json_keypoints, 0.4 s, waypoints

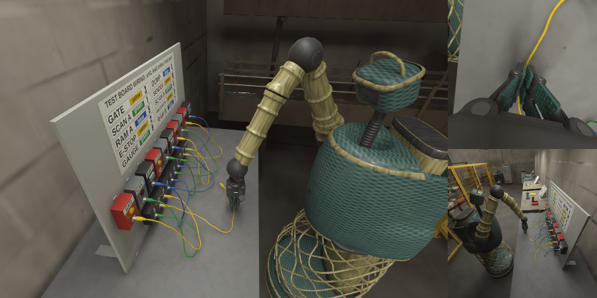R 537 65 21, 0 0 -100, 99 10 0, 3. Base. Camera 539 746 831, 6 -81 -58, -100 -10 2
{"arm": {"points": [536.8, 65.2, 141.2, 525.6, 63.6, 21.1, 548.6, 66.0, 21.2]}, "base": [0.0, 0.0, 0.000]}

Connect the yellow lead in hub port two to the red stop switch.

{"arm": {"points": [514.6, 72.9, 137.2, 491.2, 70.2, 17.3, 537.2, 75.0, 17.1]}, "base": [0.0, 0.1, -0.001]}
